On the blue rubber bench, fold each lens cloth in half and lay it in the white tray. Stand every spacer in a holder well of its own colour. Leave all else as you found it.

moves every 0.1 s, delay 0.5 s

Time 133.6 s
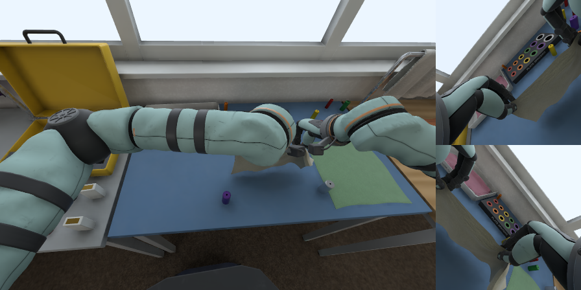C553 R555590319500600500483500599000t513528605i519540605m504541605e625561264 L516590313500600500513500401000t513465603i518453604m504453604e444554290 E492538

R473496506500495500500 L473497506500501500500
R471497507500494501500 L471497508
R470498508500494501500 L469498509
R469498509500494500500 L468499509500501501500
R468498509501494500500 L468498510
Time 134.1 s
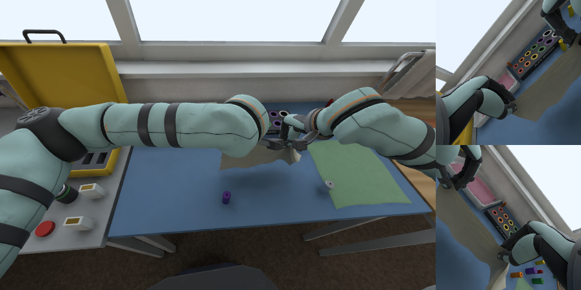C553 R544588321501600500476500597000t513528605i519540605m504541605e618565275 L505588316500600500512500401000t513465603i518453604m504453604e433555290 E492538

R468498508501494500500e471512520 L468498510500501500500e474513489
R469498508500494500500 L468498509
R469499509500494500500 L467499509500501500500
R469498509501495501500 L468498510
R469498508501494501500i498493497m500497499 L468498510
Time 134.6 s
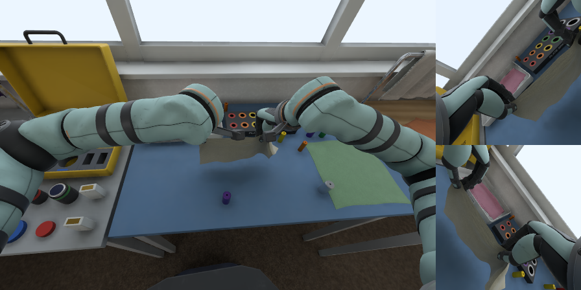C553 R528588326500600500466500594000t513528605i519540605m504541605e604569288 L488588321499600500510500400000t513465603i518453604m504453604e418558286 E492538

R469498508500494501500 L469498509501501500500
R471498509500495500500 L470499509
R473499508501495500500e473507508 L471499509500501501500
R475499507501495501500 L474498508
R477498507500495501500 L476498507
